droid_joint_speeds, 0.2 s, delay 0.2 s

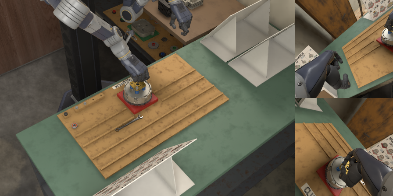R joints 7 101 -141 109 26 -46 123, 428 -14 109, 3 2 -100, 93 36 4, 0, tips 18 35 106, 19 56 108, 7 45 63, -10 42 56, -22 42 51. L joints -5 3 27 136 12 -103 -15, 363 259 202, 0 0 -100, -100 -1 0, 24, tips 16 -20 106, 16 -74 108, 6 -44 74, -10 -40 66, -22 -39 59. Torso joints 632. Base. Camera 1306 -699 1303, -49 42 -76, 61 79 3

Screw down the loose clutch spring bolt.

[-0.31, -0.22, 0.36, -0.31, 0.90, -0.90, 0.48, 1.00, 0.000, 0.000, 0.000, 0.000, 0.000, 0.000, 0.000, 0.000, 0.000, 0.000, 0.000, 0.000, 0.000, 0.000, 0.000, 0.00, 0.02, 0.00, 0.00, -0.01, -0.02, 0.00, 0.75, 0.000, 0.000, 0.000, 0.000, 0.000, 0.000, 0.000, 0.000, 0.000, 0.000, 0.000, 0.000, 0.000, 0.000, 0.000, -0.004, 0.000, 0.000, 0.00]
